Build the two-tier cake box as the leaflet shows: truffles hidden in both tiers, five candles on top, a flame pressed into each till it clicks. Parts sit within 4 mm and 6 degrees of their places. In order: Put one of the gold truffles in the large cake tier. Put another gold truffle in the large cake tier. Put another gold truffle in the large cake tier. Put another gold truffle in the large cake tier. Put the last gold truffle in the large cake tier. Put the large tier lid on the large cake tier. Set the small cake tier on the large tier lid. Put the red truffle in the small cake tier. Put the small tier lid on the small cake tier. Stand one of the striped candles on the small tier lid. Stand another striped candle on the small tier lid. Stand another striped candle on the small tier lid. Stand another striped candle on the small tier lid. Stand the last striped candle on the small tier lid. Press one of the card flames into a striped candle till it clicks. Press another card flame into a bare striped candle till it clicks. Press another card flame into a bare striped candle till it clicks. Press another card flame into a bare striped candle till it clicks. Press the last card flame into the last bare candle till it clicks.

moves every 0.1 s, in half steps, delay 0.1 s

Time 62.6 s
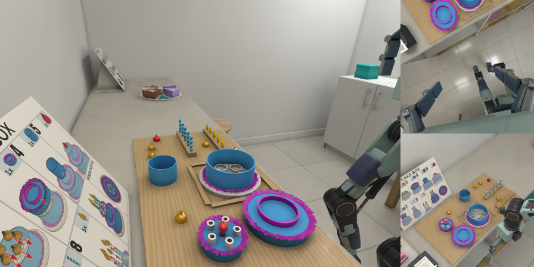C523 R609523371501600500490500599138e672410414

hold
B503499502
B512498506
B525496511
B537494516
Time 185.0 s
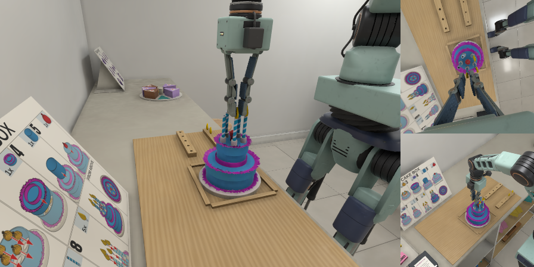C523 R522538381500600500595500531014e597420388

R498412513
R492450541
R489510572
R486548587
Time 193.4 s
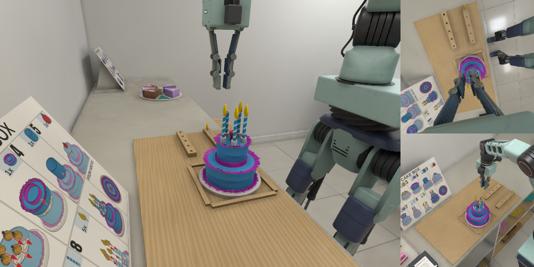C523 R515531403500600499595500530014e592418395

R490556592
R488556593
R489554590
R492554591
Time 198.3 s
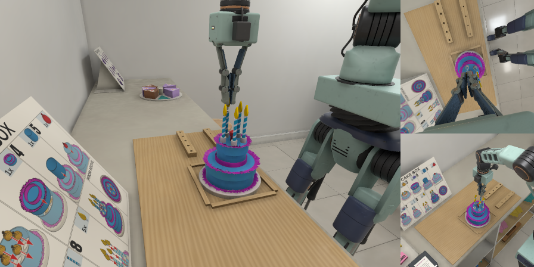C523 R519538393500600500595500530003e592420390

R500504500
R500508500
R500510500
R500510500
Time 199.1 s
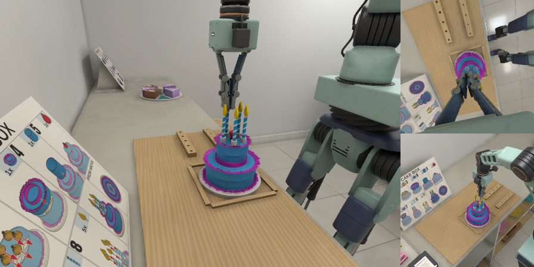C523 R519541393500600500595500530003e591421389

hold
R500502500
R501500502
R499500503
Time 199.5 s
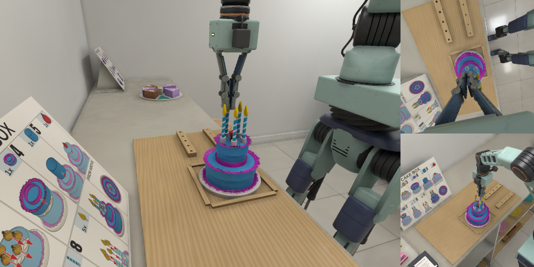C523 R519541393500600500595500530003e591421389

hold
R500500500
hold
R500500500500500500510
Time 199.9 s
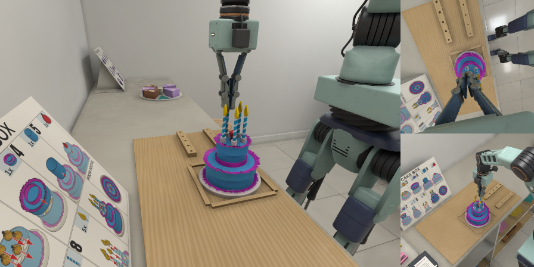C523 R519541393500600500595500530003e591421389

R500500500500500500508
hold
hold
R500498500
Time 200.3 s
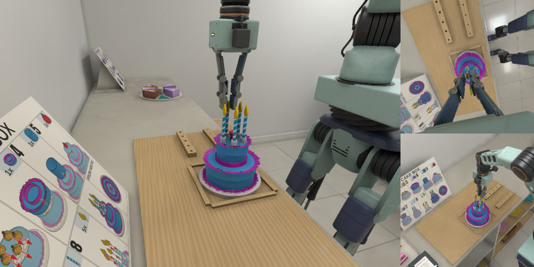C523 R519541393500600500595500530014e591421389

R500478500
R498454501
R496430509e526482518
R493420520
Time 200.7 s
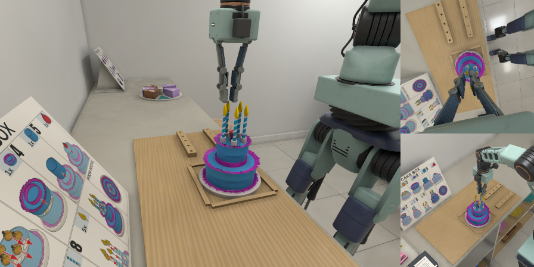C523 R519535394500600500595500530014e593420391

R483432543
R474456571
R470476580
R471486577
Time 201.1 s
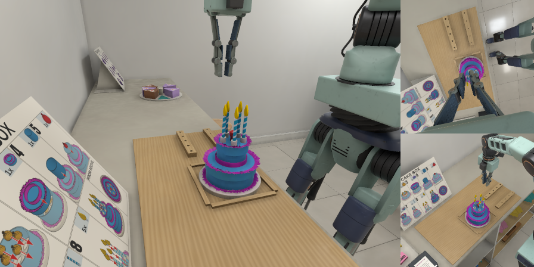C523 R514521407500600499595500530014e594416398

R478492560
R483494543
R491496521
hold
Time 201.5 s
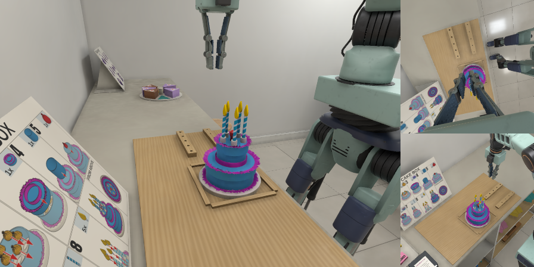C523 R510520416500600499595500530014e590417400

hold
hold
hold
hold
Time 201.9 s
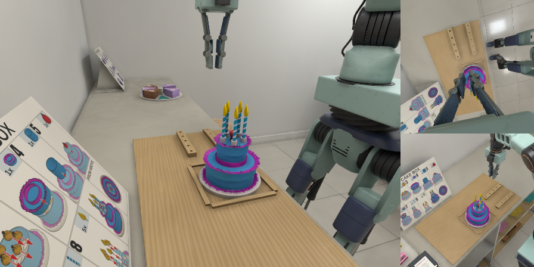C523 R510520417500600499595500530014e590417400

hold
hold
hold
hold
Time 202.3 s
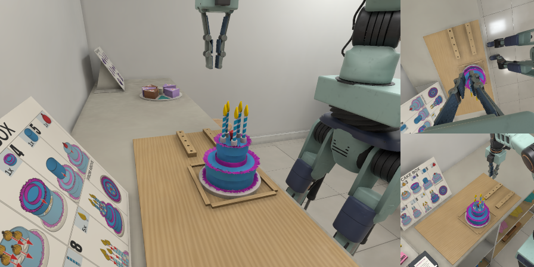C523 R510520417500600500595500530014e590417400

hold
hold
hold
hold
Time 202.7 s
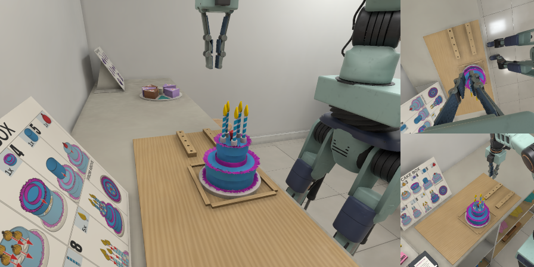C523 R510520417500600500595500530014e590417400

done
